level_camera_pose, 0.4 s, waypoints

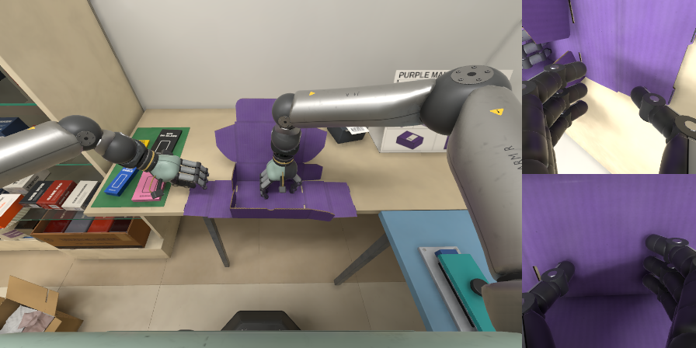R 61 573 409, -1 100 -1, -100 -1 -2, 70, tips 0 -45 145, 23 43 146, 0 43 147, -23 43 147. L -203 527 405, 62 77 14, -78 61 12, 44, tips 0 32 145, 23 -30 146, 0 -30 147, -23 -30 147. Base. Head 0 50. Camera 592, 0 77 64, 100 0 0
R515643352499600499400499498070t500500500i500500500m500500500r500500500 L449632351562577514422561512044t500500500i500500500m500500500r500500500 B500500500 E500500

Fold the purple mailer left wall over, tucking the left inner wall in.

R515646351500600497400500497055t500504501m500499500r500504500 L447631331562577514422561512044
